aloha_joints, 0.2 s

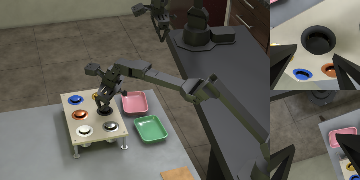R joints 51 9 78 -1 93 50, 316 -155 256, 0 -1 -100, -2 100 -1, 66. L joints 39 52 37 0 70 6, 565 69 109, 28 -21 -94, 55 84 -3, 58. Camera 671 1409 1131, -13 -80 -58, -99 15 1
[0.673, 0.911, 0.649, -0.008, 1.223, 0.098, 0.88, 0.893, 0.165, 1.359, -0.011, 1.626, 0.870, 1.00]

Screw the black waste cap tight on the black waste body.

[0.728, 0.911, 0.661, -0.212, 1.223, 0.630, 0.85, 0.893, 0.165, 1.359, -0.011, 1.626, 0.870, 1.00]
